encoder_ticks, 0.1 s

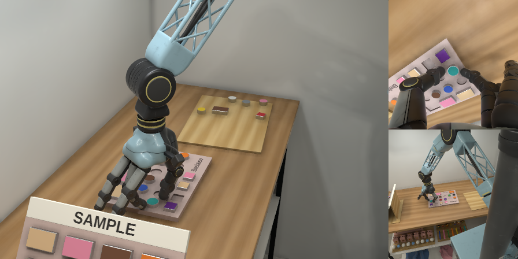R joints -7 51 15 94 -20 38 -10, 743 210 37, 0 -1 -100, 74 67 -1, 34, tips 0 -31 175, 30 117 163, 0 27 178, -30 116 164. Torso joints 532. Camera 583 1146 694, 7 -89 -46, -100 -9 3
1973,2626,2219,3119,1826,2479,1930,34,0,-31,175,30,117,163,0,27,178,-30,116,164,532

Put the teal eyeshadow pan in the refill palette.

1976,2616,2221,3124,1829,2494,1927,27,0,-27,174,30,115,165,0,23,176,-30,114,165,532
